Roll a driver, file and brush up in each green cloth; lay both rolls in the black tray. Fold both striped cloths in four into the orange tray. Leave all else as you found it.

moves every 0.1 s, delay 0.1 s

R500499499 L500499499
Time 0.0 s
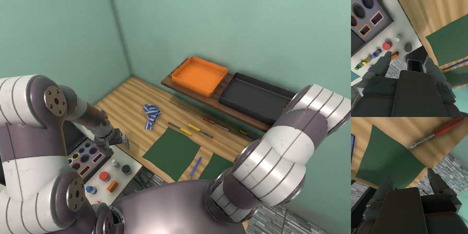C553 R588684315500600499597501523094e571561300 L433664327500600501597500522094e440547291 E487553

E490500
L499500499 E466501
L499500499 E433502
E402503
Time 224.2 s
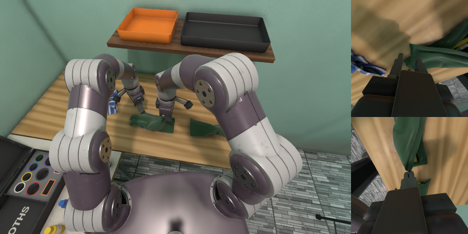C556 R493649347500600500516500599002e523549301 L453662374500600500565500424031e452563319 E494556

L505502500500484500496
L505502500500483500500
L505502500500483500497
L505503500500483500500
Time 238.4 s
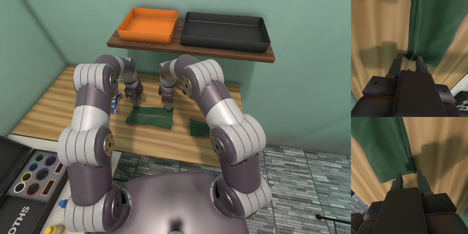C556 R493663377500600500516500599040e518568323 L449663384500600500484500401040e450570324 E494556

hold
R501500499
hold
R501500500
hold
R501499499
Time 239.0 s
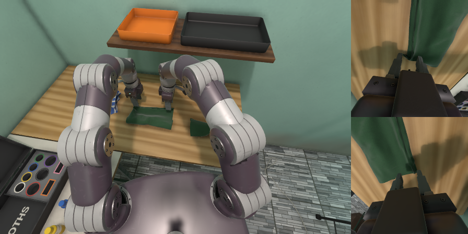C556 R493663377500600500516500599040e518568324 L449663384500600500484500401040e450570324 E494556

hold
R498499494500500500510 L501499493500500500510
R493499484 L501499484
R489499477501500500510 L501499477500500500510
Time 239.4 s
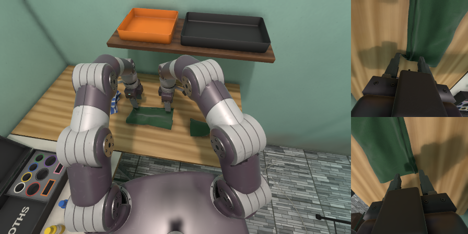C556 R491663373500600500516500599050e517567321 L449663380500600500484500401050e450568322 E494556

R488499476 L501499475
R488499476500500500510 L502499475500500500510
R489500477 L502499476
R489499477500500501510 L501499476500500500510
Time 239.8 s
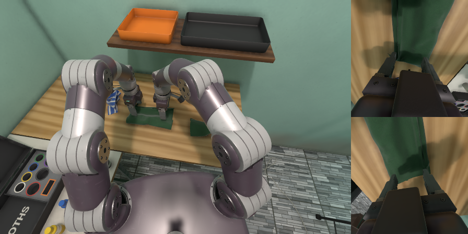C556 R486663364500600501516499599070e515563316 L450663370500600500484500401070e451561316 E494556

R489500476 L501499476
R492499481 L501499481
R496499491 L501499491
hold
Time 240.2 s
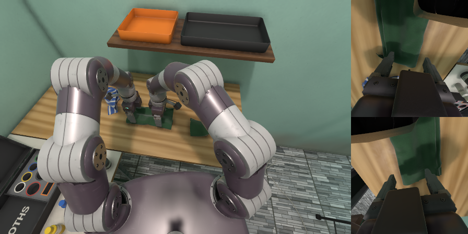C556 R482663356500600501516499599080e513561312 L450663363500600501484501401080e451557313 E494556

hold
hold
R501507499 L501507499
R501515499499500500497 L501515498500500500497
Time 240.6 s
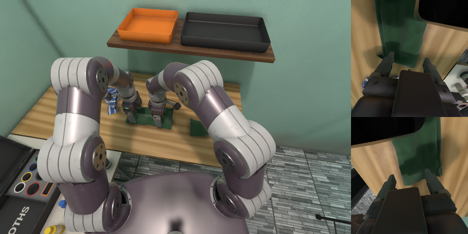C556 R482665356500600501516499599080e513562313 L450664363500600500484500401080e451558313 E494556

R501519499 L500518499
R500518499500500500500 L500516499
R500513498 L501512499
R500507499 L501508499
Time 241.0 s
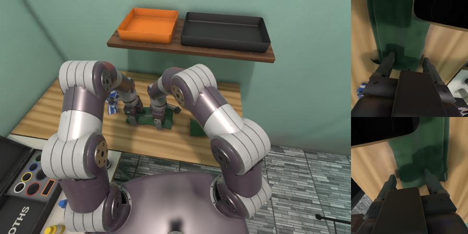C556 R482672356500600499516501599077e511566315 L450672363500600500484500401077e451563316 E494556

R501506499 L500506498
R501505499 L500505499
R501503499
hold
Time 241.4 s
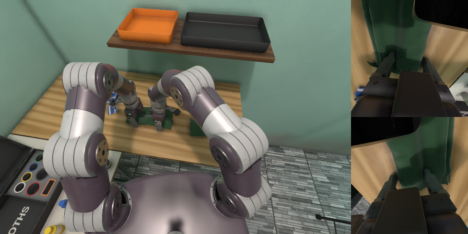C556 R483675356500600499516501599077e511568316 L450674363500600500484500401077e451564317 E494556

hold
hold
R500499500500500500497 L501499500500500500497
R500499501
R501499501500500500497 L500499500500500500497
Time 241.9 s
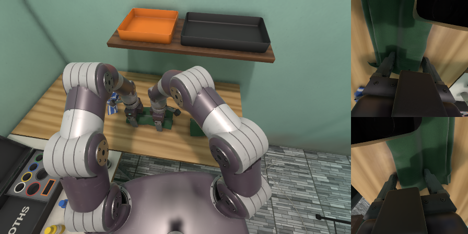C556 R483675356500600499516501599074e511568316 L450674363500600500484500401074e451564317 E494556

R501499500500500500497 L500499500
R500499500 L501499501500500501497
R500499500500500500497
L501500500500500500497
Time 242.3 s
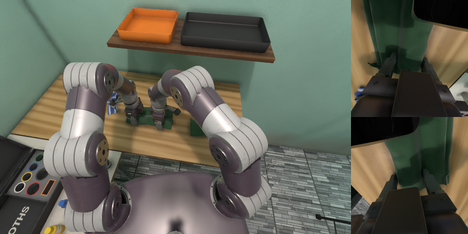C556 R483675357500600499516501599068e511568316 L450674363500600500484500401068e451564317 E494556

R501499499500500500497
L500499499500500500497
R501499500500500500497
L500499499500500500497
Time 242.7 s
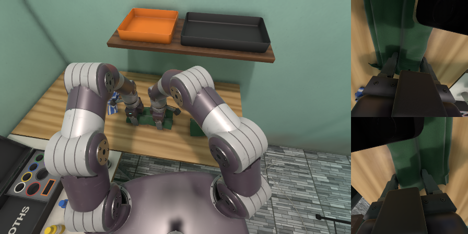C556 R483675357500600499516501599062e511568316 L450674363500600500484500401062e451564317 E494556

R500500500500500500497
R500500499 L501499500500500500497
R501499499501500500497
R501499499 L501499499500500500497
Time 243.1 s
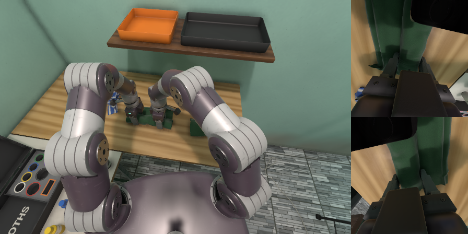C556 R483675357500600499516501599056e511568316 L450674364500600500484500401056e451565318 E494556

R500499499500500500497
L500499499500500500497
R501499499500500500497
L500499499500500500497
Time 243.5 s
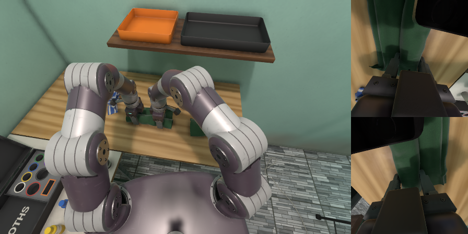C556 R483675357500600500516500599050e511568316 L450674364500600499484499401050e451565318 E494556

hold
hold
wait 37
R500500500500500500497 L501499500500500500497
L501499500500500500497
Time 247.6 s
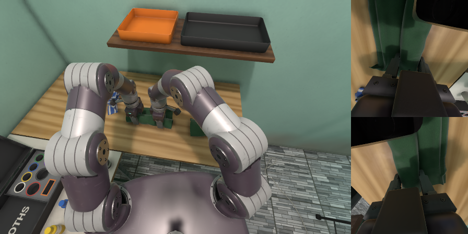C556 R483675357500600500516500599047e511568316 L450674364500600499483499401049e451565318 E494556

R501499499500500500497
L500500498500499500497
R500500499500500500497 L500501498500499500497
L500500499500500500497
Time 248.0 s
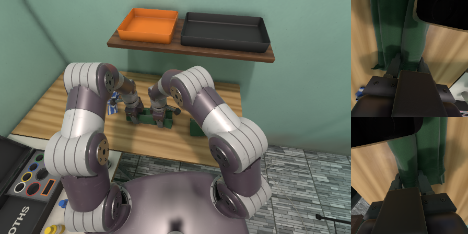C556 R483675357500600500516500599042e511568316 L450674364500600500484500401046e451564318 E494556

hold
hold
hold
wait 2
R500499499500500500497 L500499499500500500497
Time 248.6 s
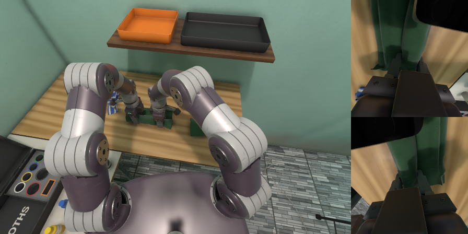C556 R483675357500600500516500599042e511568316 L450674364500600500484500401043e451565318 E494556

R501499499500500500497
R501499500500500500497 L501499500500500500497
hold
R500499499500500500497 L501500499501500500497
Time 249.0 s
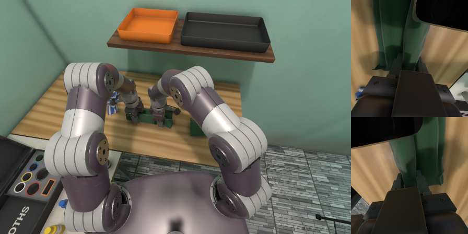C556 R483675357500600500516500599036e511568316 L450674364500600499484499401038e451565318 E494556

R500499499 L500499499
R501499499501500500497 L500498500500500501497
hold
R500500499500500500497 L501500500500499500497
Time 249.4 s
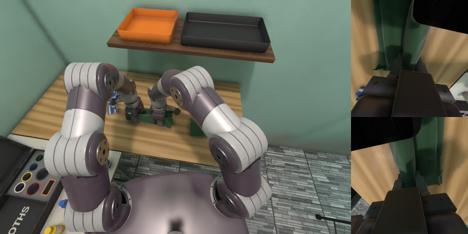C556 R483675357500600500516500599031e511568316 L450674364500600500483500401036e451565318 E494556

hold
R500500499500499500497 L500500499500500500497
hold
R501500499500500500497 L500500499500500500497
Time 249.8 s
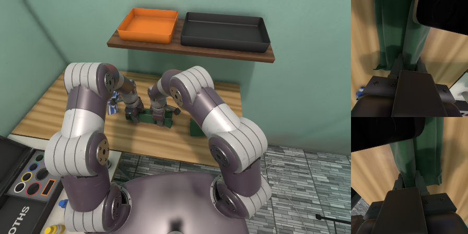C556 R483675357500600500516499599030e511568316 L450674364500600500484500401034e451565318 E494556

L500500499500500500497
R501500499500499500497 L500500499500499500497
R500500499500499500497 L500500499500499500497
R500500498499499500497 L500500499500500500497
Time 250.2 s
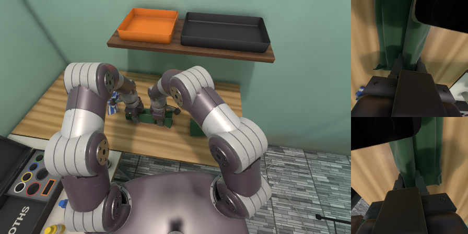C556 R483674358500600500516500599030e511568316 L450674364500600500484500401034e451564318 E494556

R501500498500499500497 L501500499500500500497
R501500499500500500500 L501500499500500500497
L500500499500500500497
L500500500500500500497
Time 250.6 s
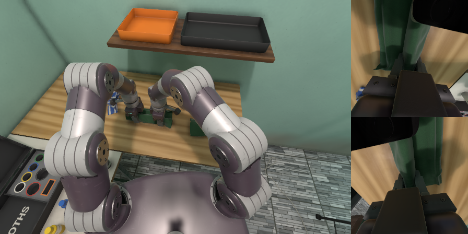C556 R483674357500600500517500599030e511568316 L450674364500600500484500401034e451564317 E494556

R500500499500499500497 L500500500500500500497
L500500499500500500497
L501500499500500500497
L501500499500500501497
R501498499 L500498499500500501497
R501497499 L500497499499500500497
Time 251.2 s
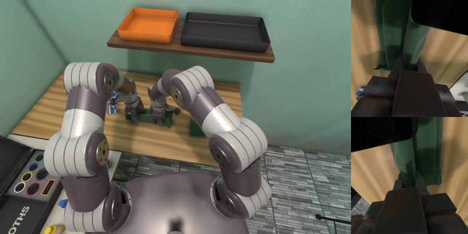C556 R483674357500600500516500599029e511568316 L450674364500600500484500401033e451564317 E494556

R500495499500500500497 L500495500500500500497
R500494499500500500497 L500494500500499500497
R500491499500499500497 L501491500500499500497
R501488499500499500497 L501488501500500500497
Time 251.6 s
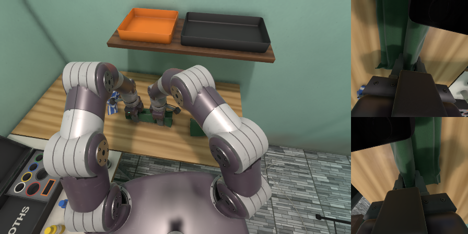C556 R483672357500600500516500599029e511567315 L450672363500600500484500401031e451563316 E494556

R501487500501500500497 L501486501500500500497
R500487500500500500497 L501485501500499500497
R500487499500499500497 L501486501500499500497
R500488500500499501497 L501487501
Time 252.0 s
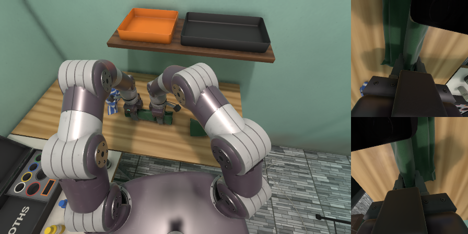C556 R483667358500600500516500599027e513563314 L450667364500600500484500401029e451560314 E494556

R501492500500500500497 L500492500500500500497
R501497499 L500497500
R500499499500500500497 L500499500500500500497
hold
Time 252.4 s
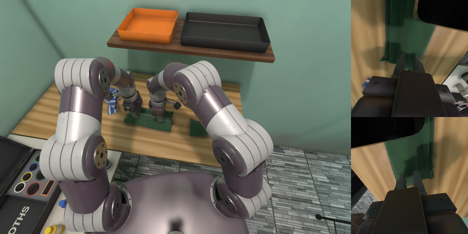C556 R483665358500600500516500599020e513562314 L450664364500600500484500401022e451559314 E494556

R501499500500500500497 L501499499500500500497
hold
R501499499500500500517 L500499499500500500516
R505499497 L495499499
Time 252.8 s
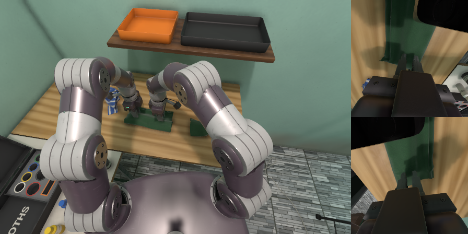C556 R483665358500600500516500599017e513563314 L450664364500600500484500401019e451559314 E494556

R511498494500500500529 L489498498500500500533
R514498493 L487497498
R515498493500500500518 L486498498501500500517
R514497494 L486498498
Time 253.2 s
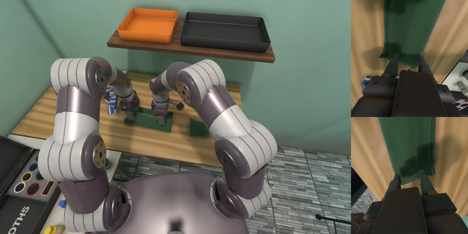C556 R487664356500600500516500599065e516560312 L445663364500600500484500401066e448559313 E494556

R514498494500500500517 L486498498500500500517
R515499494 L486498499
R514498494 L486498499
R510498495 L491498498
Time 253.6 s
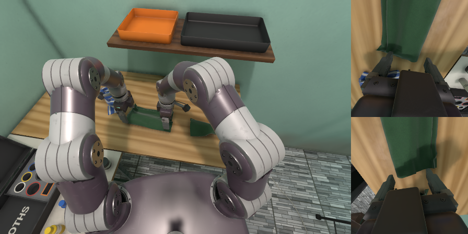C556 R494664353500600500516500599086e520557310 L439663364501600500484500401086e444559313 E494556

hold
hold
hold
hold
R499507497501502500495 L500507501500501501497
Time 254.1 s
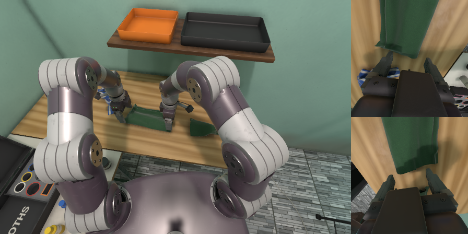C556 R495663353500600500516500599086e520557310 L437663363500600500484500401086e444558313 E494556

R499516494501504500500 L500515502500503501496
R499519494500505500492 L501519502500504500500
R498518494500504500496 L501518502501504500500
R499513496 L500513501501503500500
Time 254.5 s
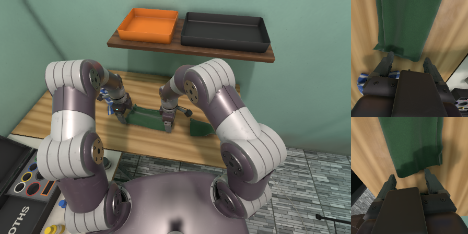C556 R495670351500600500522500598077e518561312 L437670364500600499479499402082e444563316 E494556

R500508498500501501500 L500507500
R500506499 L500505499
R501505499 L501505499
hold
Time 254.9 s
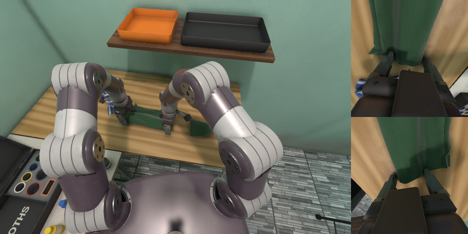C556 R494675350500600500523500597077e517563313 L437674365500600500477500403082e443565318 E494556

hold
R500500499 L500501499
hold
hold
hold
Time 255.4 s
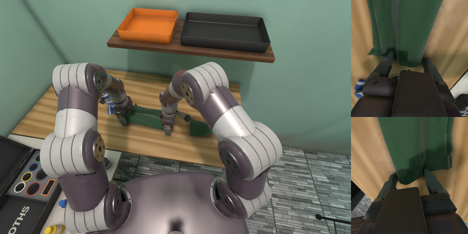C556 R494675350500600500523500597077e517563313 L437674365500600501477501403082e443565318 E494556

R501499500500500500490 L501500499499500500490
hold
hold
R500500499
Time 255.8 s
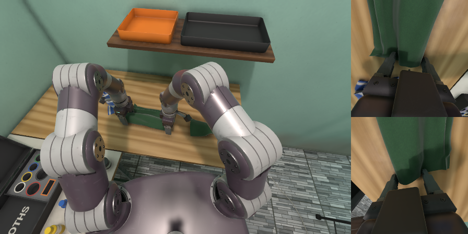C556 R494675350500600500523500597067e517563313 L437674365500600500477500403072e443566318 E494556

R500500499501500500491 L500501498500500500489
hold
R500499499500500500497
hold
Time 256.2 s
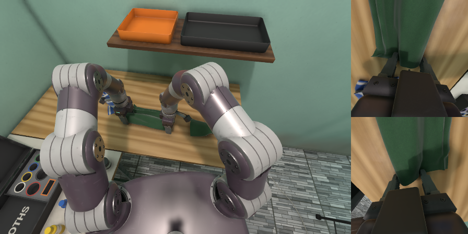C556 R494675350500600501523499597055e517563313 L437674365500600501477501403061e443565318 E494556

hold
hold
R500499499500500500490 L501500498499500501490
R500499499500500500490
R500500500500500500503
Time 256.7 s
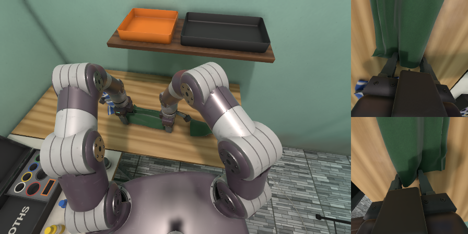C556 R494675350500600501523499597045e517563313 L437674365499600501477501403052e444565318 E494556

hold
R501499499500500500490 L500500499499500500490
hold
hold
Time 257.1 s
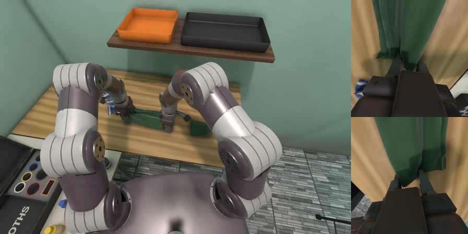C556 R494675350500600501523499597038e517563313 L437674365499600500477500403041e444566318 E494556

L500501498500500500500
hold
hold
L500500499500500500497
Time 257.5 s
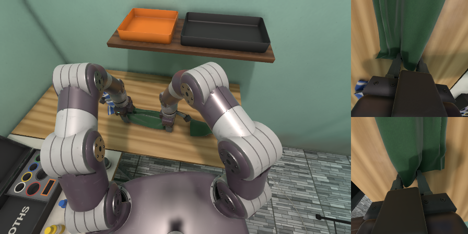C556 R494675350500600501523499597038e517563313 L437674365500600501477500403042e444565318 E494556

L500500499500500500496
hold
L501500498499500500503
R500500499500500500490 L501500498499500500490
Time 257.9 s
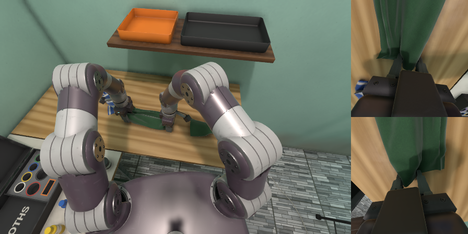C556 R494675350500600501523499597038e517563313 L437674365500600501477501403039e444565318 E494556

L500500499500500500490
hold
hold
R500499500500500500490 L501500499500500500490
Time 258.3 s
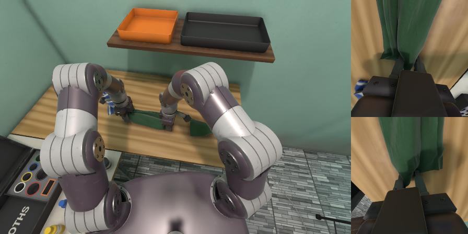C556 R494675350500600501523499597028e517563313 L437674365500600500477500403031e443565318 E494556

hold
hold
hold
R501500499500500500491 L500500499500499500490
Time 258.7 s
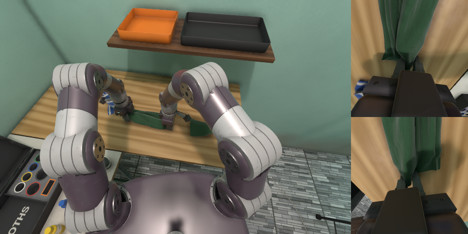C556 R494675350500600501523500597018e517563313 L438674365500600501477501403025e444565318 E494556

L500500499500499500490
L500500499499500501490
R500499499500500500495 L501500499499500501490
R500499499500500500495 L501500499500500500490
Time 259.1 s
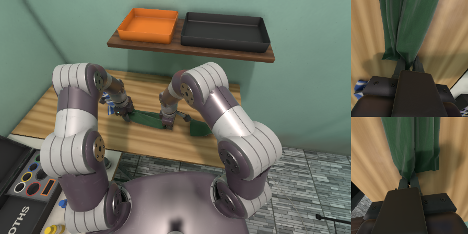C556 R494675350500600501523499597007e517563313 L438674365499600500478500403023e444566318 E494556

hold
hold
hold
hold
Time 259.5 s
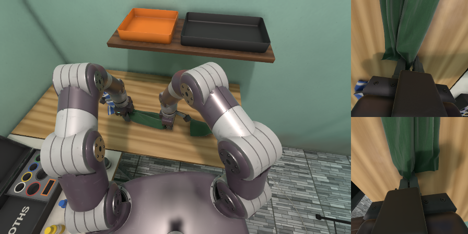C556 R494675350500600501523499597007e517563313 L438674365500600500478500403023e444565318 E494556

hold
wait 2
R500498499 L500499499
R500497499 L500497499
R501496499 L500496499
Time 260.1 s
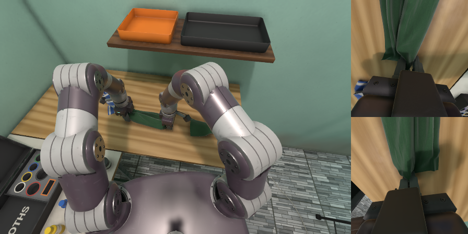C556 R494675350500600501523500597007e517562313 L438674365500600500478500403022e444565318 E494556

R501495499 L500495499
R500494499 L501494500
R500492500 L501492500
R500491500 L501491499500500500493
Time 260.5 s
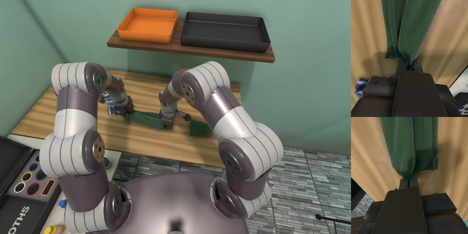C556 R494673350500600501523500597007e518561312 L438672365500600500478500403013e444564317 E494556

R500492499 L501491499500500500493
R499492499 L501492499
R500492499 L501492499
R500494499
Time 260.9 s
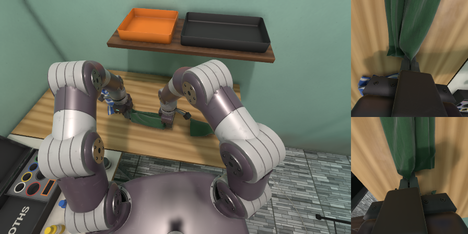C556 R494669350500600501523499597007e518559310 L438669365500600500478500403007e444562315 E494556

hold
hold
hold
hold
hold
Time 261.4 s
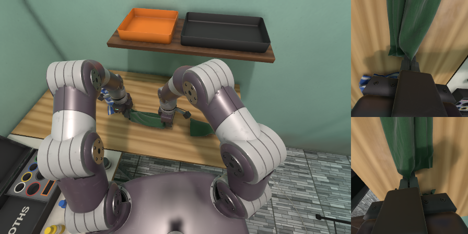C556 R493668350500600501523500597007e518559310 L438668365500600500478500403007e444562315 E494556

R501495500 L500494499
R501491500 L500490499
R501489499 L500489498
R501489499 L501489498
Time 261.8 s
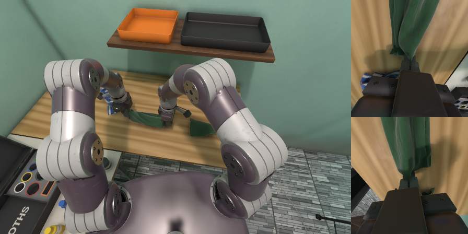C556 R494666350500600501523499597007e519557309 L438665364500600500478500403007e444560314 E494556

R500488500 L501489499
R500488501 L500489499
R501489500 L500489499
R501490500 L500488499
